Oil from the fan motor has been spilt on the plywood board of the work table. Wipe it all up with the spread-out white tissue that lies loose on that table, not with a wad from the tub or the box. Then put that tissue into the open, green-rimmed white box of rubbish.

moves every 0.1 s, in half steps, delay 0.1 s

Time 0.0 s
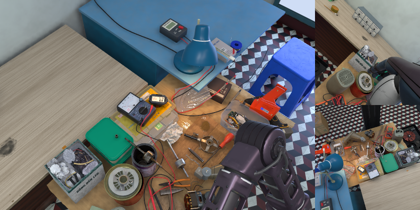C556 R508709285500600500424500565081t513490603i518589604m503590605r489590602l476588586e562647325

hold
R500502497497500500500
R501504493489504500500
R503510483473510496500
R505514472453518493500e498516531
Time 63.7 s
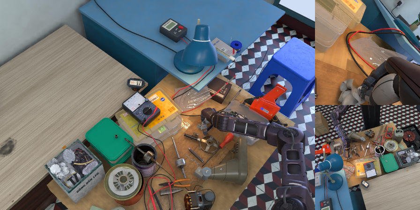C556 R567804431500600509463491593000t511538602i517545605m503546604r490540602l476542592e625733369

hold
R504498496501490499500
R508498494501482496500e506486503
R511498494501478493500
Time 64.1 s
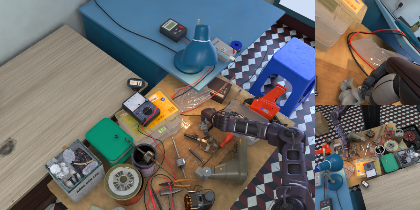C556 R568804431501600510459491591000t511538602i517545605m503546604r490540602l476542592e625732369

R511496494501478493500
R511498494503476494500
R510498493503476494500
R510498496503476494500
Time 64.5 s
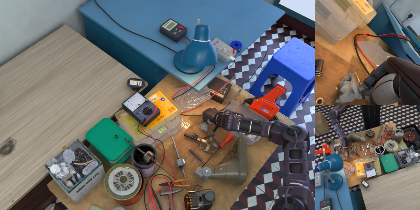C556 R570804430503599512445492583000t511538602i517545605m503546604r490540602l476542592e627729369

R510498496501476493500
R510498496500478494500
R508498497500482494500
R507498499
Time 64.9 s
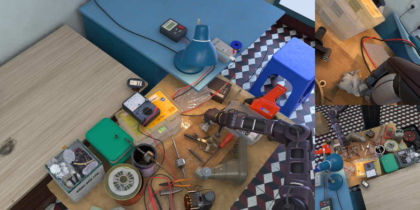C556 R572804429506599513432494573000t511538602i517545605m503546604r490540602l476542592e629727369

R504500499501496499500
hold
R501498499
R503498500
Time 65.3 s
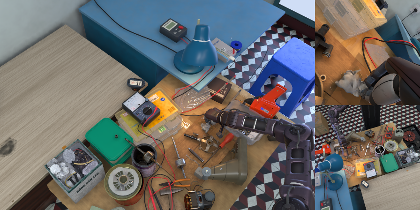C556 R573804429506599514430495571000t511538602i517545605m503546604r490540602l476542592e629727369

hold
hold
R500498500
R501498501
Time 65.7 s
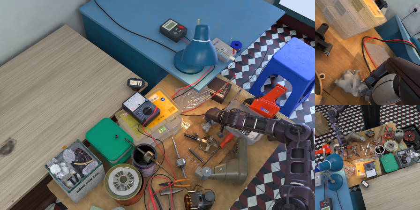C556 R573804430506599514430495571000t511538602i517545605m503546604r490540602l476542592e629727369

hold
R500500500
R500500500
hold
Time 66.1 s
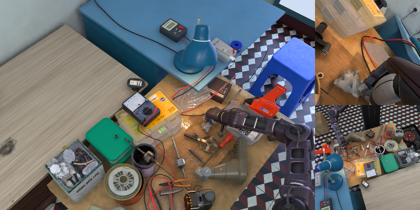C556 R574804430506599514430495571000t511538602i517545605m503546604r490540602l476542592e629727369

R503498500
hold
R503498500
hold
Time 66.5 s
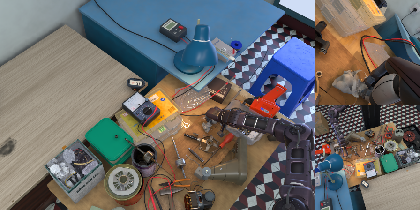C556 R574804431506599514430495571000t511538602i517545605m503546604r490540602l476542592e629727369

R501500501
hold
R500498500
R501498499
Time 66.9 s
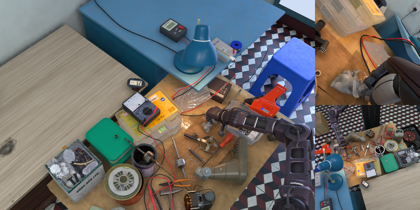C556 R574804431506599514430495571000t511538602i517545605m503546604r490540602l476542592e629727369

R503498500
R503500500
hold
R500500500
